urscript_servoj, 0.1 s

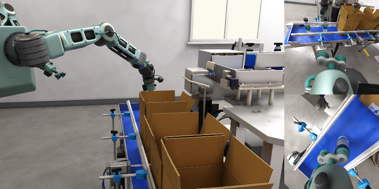R joints 103 -2 -17 54 -9 -37 -93, 737 -323 186, 21 -17 -96, -97 -19 -18, 0. L joints 131 36 19 142 -20 18 87, 409 86 324, 36 -75 -55, -92 -38 -7, 40. Torso joints 627. Camera -417 -1115 578, 77 59 -25, 61 -80 0
servoj([1.7975, -0.0433, -0.2933, 0.9443, -0.1588, -0.6393, -1.6287]) # right
rq_move(255) # right
servoj([2.2785, 0.6303, 0.3243, 2.4859, -0.3430, 0.3211, 1.5147]) # left
rq_move(0) # left
set_torso([0.627])

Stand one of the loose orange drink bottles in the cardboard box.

servoj([1.8443, -0.0541, -0.2993, 0.9993, -0.1625, -0.6173, -1.6291]) # right
servoj([2.2803, 0.6336, 0.3225, 2.4892, -0.3433, 0.3214, 1.5112]) # left
